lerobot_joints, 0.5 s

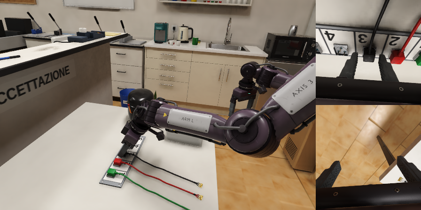R joints 18 -7 -23 81 4 -100 20, 512 -40 104, 0 0 -100, 0 100 0, 110. L joints 17 32 -2 60 -20 -56 66, 566 532 30, 30 35 -89, -76 66 0, 40. Torso joints 846. Camera -52 745 537, 78 -45 -43, -48 -88 5
{"right_j1.pos": 18.0, "right_j2.pos": -6.9, "right_j3.pos": -22.9, "right_j4.pos": 81.2, "right_j5.pos": 4.3, "right_j6.pos": -100.4, "right_j7.pos": 19.6, "right_grip.pos": 100, "left_j1.pos": 16.6, "left_j2.pos": 32.1, "left_j3.pos": -1.9, "left_j4.pos": 60.3, "left_j5.pos": -20.3, "left_j6.pos": -55.9, "left_j7.pos": 65.8, "left_grip.pos": 36, "t1.pos": 845.5}

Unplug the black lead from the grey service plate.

{"right_j1.pos": 17.9, "right_j2.pos": -6.9, "right_j3.pos": -22.9, "right_j4.pos": 81.3, "right_j5.pos": 4.3, "right_j6.pos": -100.4, "right_j7.pos": 19.6, "right_grip.pos": 100, "left_j1.pos": 16.2, "left_j2.pos": 32.2, "left_j3.pos": -1.4, "left_j4.pos": 61.1, "left_j5.pos": -20.8, "left_j6.pos": -56.4, "left_j7.pos": 65.9, "left_grip.pos": 0, "t1.pos": 845.6}
